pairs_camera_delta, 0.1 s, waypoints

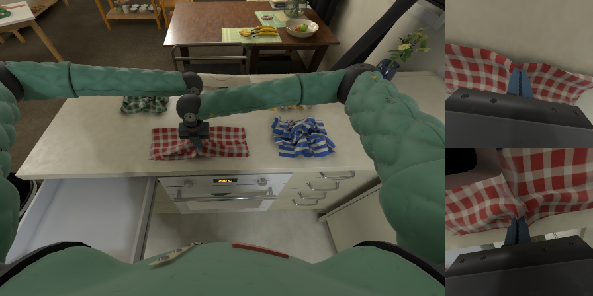R -103 -10 754, 0 57 82, 100 -3 2, 3. L -114 -109 823, 0 57 82, 100 -3 3, 3. Base. Head 0 55. Camera 1582, 0 -57 -82

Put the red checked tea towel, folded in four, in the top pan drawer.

R: position x=+0 y=-13 z=-18 rotation rx=+0.1 ry=+0.0 rz=+0.2 grip=-3 | L: position x=+0 y=-13 z=-18 rotation rx=+0.3 ry=+0.5 rz=+0.2 grip=-3 | head pan=-0.2 tilt=-0.2
